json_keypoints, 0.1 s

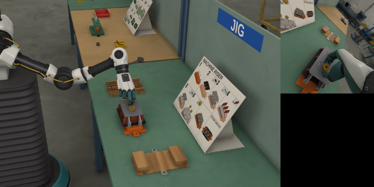R 603 -407 100, 0 1 -100, 5 -100 -1, 23, tips 15 28 124, 24 66 125, 6 65 125, -10 42 56, -22 42 51. Base. Camera 266 -1795 960, 24 83 -50, 96 -27 1
{"arm": {"points": [603.4, -408.7, 219.8, 601.9, -386.0, 100.0, 604.1, -428.7, 99.6], "thumb": [14.7, 27.8, 124.3], "index": [23.7, 65.6, 125.1], "middle": [6.2, 65.4, 124.9], "ring": [-10.4, 42.4, 56.0], "little": [-21.9, 41.7, 50.8]}, "base": [0.0, 0.0, 0.000]}

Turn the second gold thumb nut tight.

{"arm": {"points": [603.7, -408.2, 219.7, 606.6, -394.0, 99.8, 598.9, -420.6, 99.7], "thumb": [16.0, 39.6, 121.2], "index": [22.7, 59.3, 123.8], "middle": [6.0, 61.3, 123.0], "ring": [-10.7, 42.4, 56.1], "little": [-21.4, 41.4, 51.3]}, "base": [0.0, 0.1, 0.000]}
